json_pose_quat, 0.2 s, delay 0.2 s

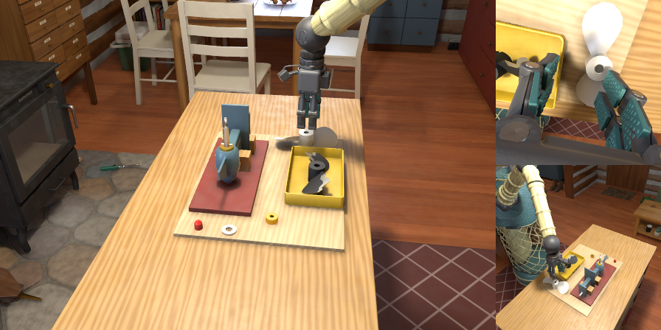R 684 -652 119, 0 1 -100, -39 -92 -1, 57. Camera 1005 481 720, -11 -83 -54, -99 14 -2
{"arm": {"position": [0.684, -0.652, 0.119], "rotation": [0.003, -0.980, 0.198, 0.002], "gripper": 0.057}}

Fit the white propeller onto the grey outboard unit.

{"arm": {"position": [0.682, -0.683, 0.102], "rotation": [0.001, -0.995, 0.098, -0.003]}}
